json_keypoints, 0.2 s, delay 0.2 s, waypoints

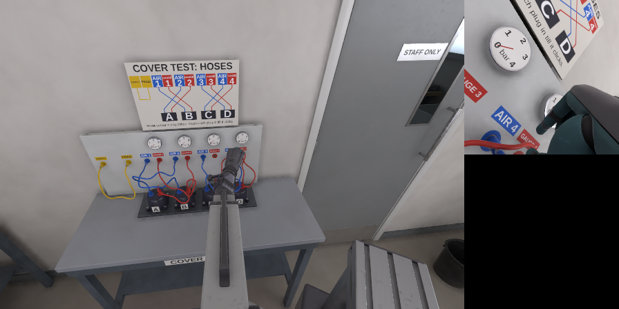R 335 -670 1108, 11 -89 -45, 12 -44 89, 7, tips 15 29 122, 15 66 123, 7 36 87, -9 31 78, -19 32 70. Base. Head -64 35. Camera -9 90 1696, 35 -74 -58, -90 -43 0
{"arm": {"points": [322.1, -563.8, 1162.1, 333.5, -664.5, 1096.4, 336.7, -676.2, 1120.3], "thumb": [14.9, 29.2, 121.9], "index": [15.3, 65.9, 122.7], "middle": [6.6, 36.1, 87.2], "ring": [-9.1, 31.0, 78.4], "little": [-18.5, 32.2, 70.5]}, "base": [0.0, 0.0, 0.000], "head": [-1.123, 0.615]}

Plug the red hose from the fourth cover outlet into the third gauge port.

{"arm": {"points": [321.3, -571.7, 1147.6, 337.2, -672.0, 1082.4, 343.2, -683.1, 1106.5], "thumb": [14.6, 28.5, 122.1], "index": [14.9, 65.6, 123.3], "middle": [6.6, 36.1, 87.3], "ring": [-8.6, 30.8, 77.8], "little": [-18.3, 32.6, 71.0]}, "base": [-0.1, 0.1, 0.000], "head": [-1.119, 0.616]}
